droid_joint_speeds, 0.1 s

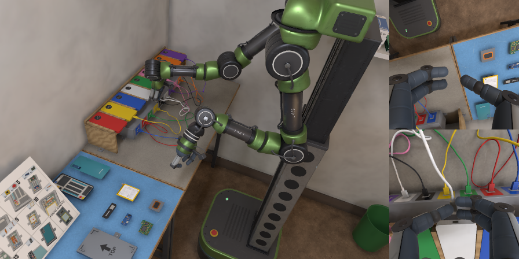R joints -25 36 54 -40 -104 -68, 631 -44 130, 7 -3 -100, 0 100 -3, 3, tips 0 -10 128, 12 10 131, -12 10 131. L joints 12 -26 133 -33 -81 -123, 327 332 162, 8 1 -100, 34 94 3, 18, tips 0 18 129, 12 -17 131, -12 -17 131. Torso joints 788. Base. Camera 76 1048 1063, 22 -70 -68, -92 -37 9

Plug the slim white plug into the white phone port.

[0.00, 0.10, -0.17, -0.03, 0.05, 0.04, 1.00, 0.000, 0.000, 0.000, 0.000, 0.000, 0.000, 0.000, 0.000, 0.000, 0.00, 0.00, 0.00, 0.00, 0.00, 0.00, 0.85, 0.000, 0.000, 0.000, 0.000, 0.000, 0.000, 0.000, 0.000, 0.000, 0.000, 0.000, 0.000, 0.00]
